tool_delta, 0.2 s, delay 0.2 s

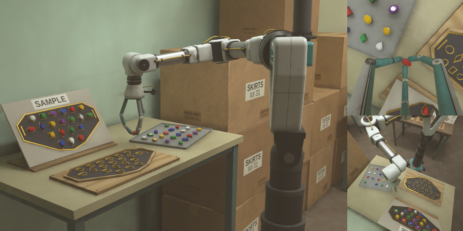R -160 505 1824, 0 100 0, -48 0 -88, 16, tips 0 -13 199, 13 7 199, -13 7 199. Base. Camera 569, 0 23 97, 100 0 0

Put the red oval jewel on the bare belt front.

R518643499499500507485t500505498i491496497m508496497 B500500500
